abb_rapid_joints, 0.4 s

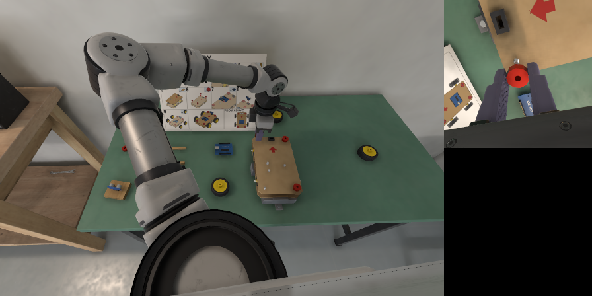R joints -27 110 106 111 76 69 -158, 664 -197 102, 0 0 -100, -98 17 0, 23. Torso joints 652. Base. Head -7 54. Camera 242 -9 634, 58 -7 -81, -13 -99 0
MoveAbsJ [-27.2,110.2,105.9,110.7,75.7,68.9,-158.0], vmax, fine, tool0;
g_MoveTo 22.8;
Set_torso [652.4];
Set_base [0.0,0.0,0.0];
Set_head [-7.4,54.3];

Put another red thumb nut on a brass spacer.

MoveAbsJ [-26.2,109.1,107.4,110.2,77.1,67.9,-158.6], vmax, fine, tool0;
g_MoveTo 13.3;
Set_base [0.2,0.1,0.0];
